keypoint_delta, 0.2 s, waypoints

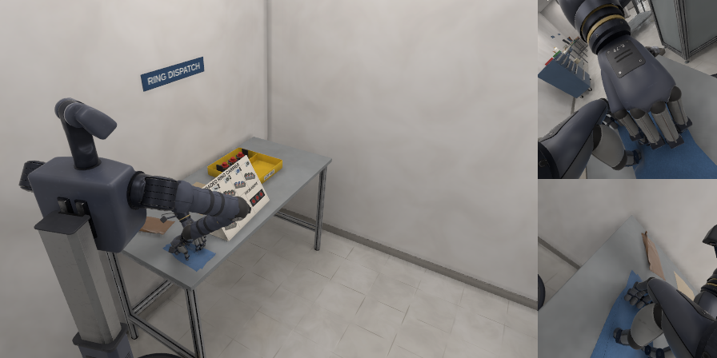R -416 1230 1356, 8 99 11, -79 0 61, 52, tips 15 14 124, 21 81 125, 4 80 125, -12 80 122, -28 83 109. L -375 1229 1417, -2 100 -3, -79 0 61, 52, tips 15 -13 125, 21 -80 125, 4 -81 126, -13 -81 122, -27 -83 109. Base. Camera 1246, 0 51 86, 100 0 0

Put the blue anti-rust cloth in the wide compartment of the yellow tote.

R500499500503500498496500503t500501500i500500500m500500500r500500500l500500500 L500500500496499503503499498t500500500i500500500m500500500r500500500l500501499 B500500500
